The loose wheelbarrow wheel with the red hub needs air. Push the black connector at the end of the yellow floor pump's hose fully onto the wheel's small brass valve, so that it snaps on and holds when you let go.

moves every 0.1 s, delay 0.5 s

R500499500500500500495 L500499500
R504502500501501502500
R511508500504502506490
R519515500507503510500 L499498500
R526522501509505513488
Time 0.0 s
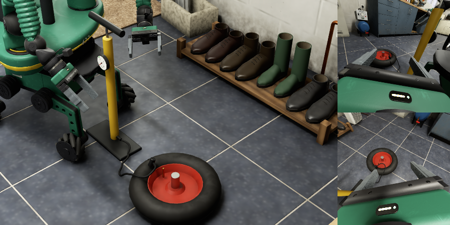C538 R428786629566569470485474405110e365672685 L471807741503519402400509499110e452731850

R527524502508506512500
R523521503505505508500
R519520504504504506500
R518521504504504506489e504516467
R522525506504505505500e514519472
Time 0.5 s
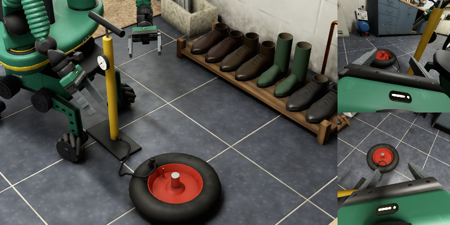C538 R434792629557578474484479403088e368673683 L471807741503519402400509499110e452731850

R525530508504507503490e527522479
R526536512503506502500e527530473 L500499500
R526539513502507500491e520538463
R525541514500507498500e517546460
R525543516499507496492
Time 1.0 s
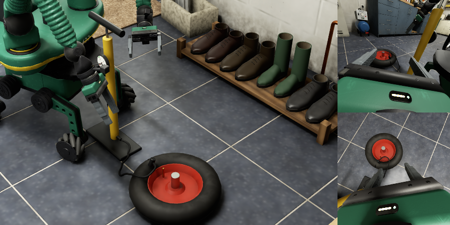C538 R446805631542588478478486403072e377680670 L471807741503519402400509499110e452730850

R523544517498507494500
R521544519496507492500
R519543520495506491500
R516541519495505490500
R513537517496505491500
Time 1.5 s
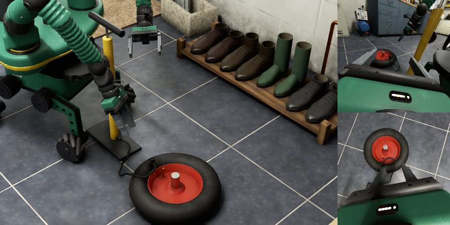C538 R459824637538590477467489406053e389698654 L471807741503519402400509499110e452730850

R510532516496504492500
R507525513496503494500
R504518510497502495500
R501510506498501497500
R500504503
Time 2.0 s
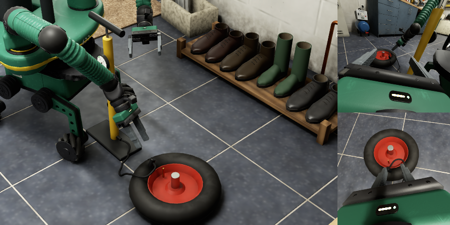C538 R470847646546582466454489412044e399729642 L471807741503519402400509499110e452730850

hold
hold
hold
hold
hold
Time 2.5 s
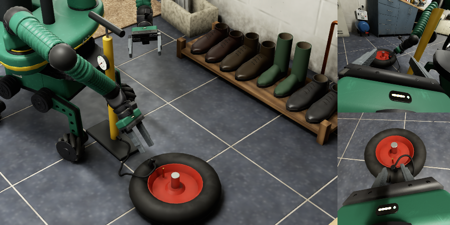C538 R474860652552575459448490416044e405748644 L471807741503519402400509499110e452730850

R499498499
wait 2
R500500500
R503510497500500503500
R507520494500500507500
R509525492500500507500
R508524492500500505500
R506520494500500503500
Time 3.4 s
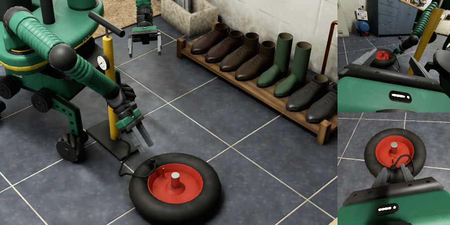C538 R474860652552575459448489415044e405748644 L471807741503519402400509499110e452731850

R504514496
R502506498
hold
hold
R500499500500500500460
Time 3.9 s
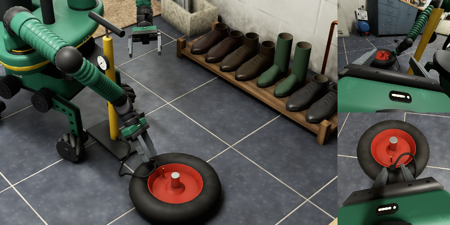C538 R477869649545579458449485416044e410754648 L471807741503519402400509499110e452730850

R500499500500500500460
R500499500500500500462
hold
R500498500
hold
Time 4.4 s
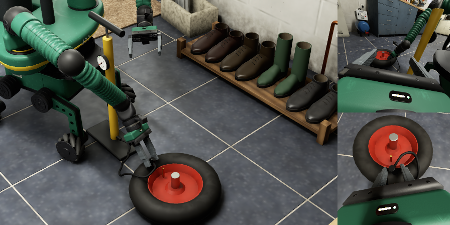C538 R479874647544580459449484415044e410757649 L471807741503519402400509499110e452731850

hold
hold
hold
hold
R501498500
hold
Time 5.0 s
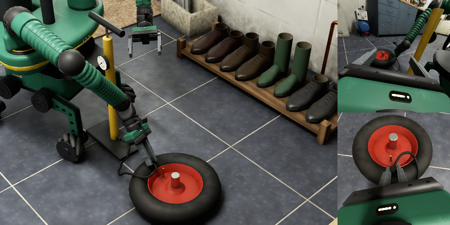C538 R479874647543580458449484416020e411757649 L471807741503519402400509499110e452731850

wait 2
R505487498503500496500
R511477494505500494500
R519481489506500493500
R525492486506500493500
R523497487505499493500
R517498489503499495500
R510498494
hold
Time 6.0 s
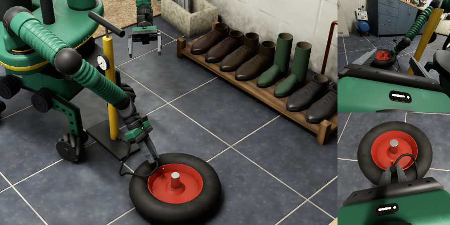C538 R482869646547579462448491415020e409754647 L471807741503519402400509499110e452731850

R501498500500499499500
hold
hold
R500500500498499497500
R501501500497499495500
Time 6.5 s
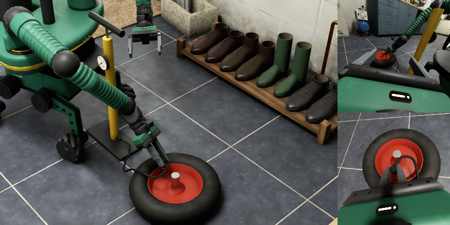C538 R491868641553578467447500415020e407756646 L471807741503519402400509499110e452731850

R501501500497500495500
R501500500497500496500
R501501500
R500503500
R500505499
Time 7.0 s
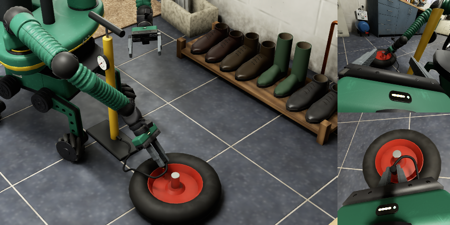C538 R491869640555576466447500415020e406757645 L471807741503519402400509499110e452731850

R501505500
R500507501500499499500
R499509501
R499509501
hold
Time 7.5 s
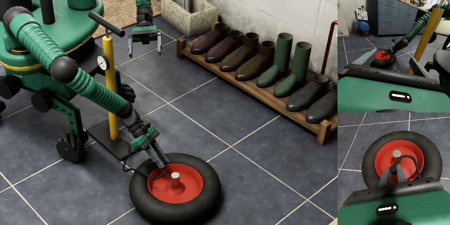C538 R491871640558573464447500415020e405761645 L471807741503519402400509499110e452731850

hold
R500504501
R500501501
R500498500
R501496500
hold
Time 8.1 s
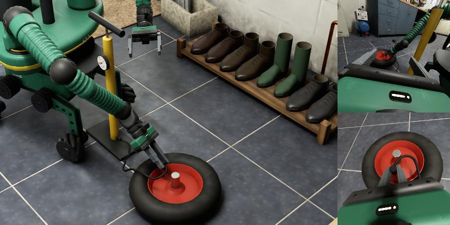C538 R491871640559571463447500415020e404764645 L471807741503519402400509499110e452731850

hold
R501497500
R501498500500499500522
hold
hold
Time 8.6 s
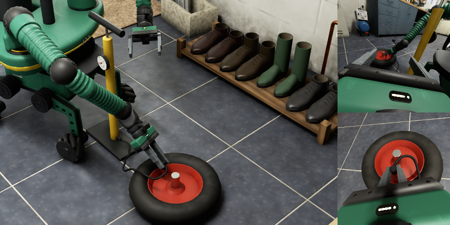C538 R491871640559572463447500415020e404763645 L471807741503519402400509499110e452731850

hold
R498497501500500500504
R495488503
R491477505500500500514
R489466507e496469492
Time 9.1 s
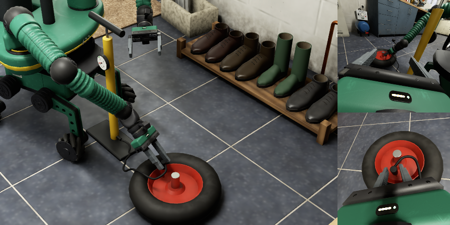C538 R491871640559572464447500415037e404762645 L471807741503519402400509499110e452730850

R487459508500500500515
R488458507
R490461506500500500511
R491467505
R492474504
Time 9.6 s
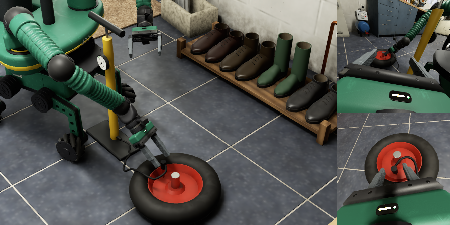C538 R489866642559572464448500415060e403758643 L471807741503519402400509499110e452731850

R496484503
hold
hold
hold
hold
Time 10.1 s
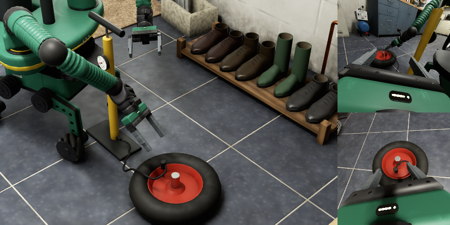C538 R483845645559572464448500415085e399740639 L471807741503519402400509499110e452731850

hold
hold
hold
hold
hold
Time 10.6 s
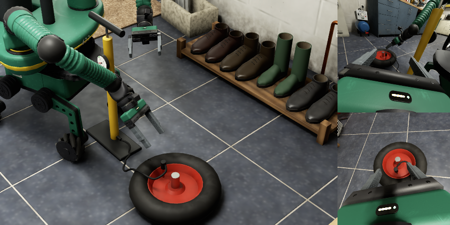C538 R482843646559572464448500415085e398737639 L471807741503519402400509499110e452731850

hold
hold
hold
hold
hold
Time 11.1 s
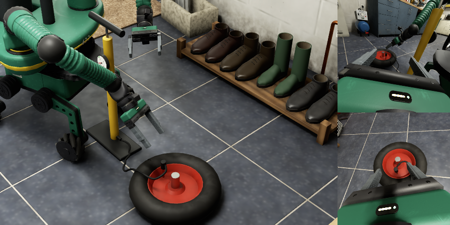C538 R482843646559572464448500415085e398737639 L471807741503519402400509499110e452731850

done
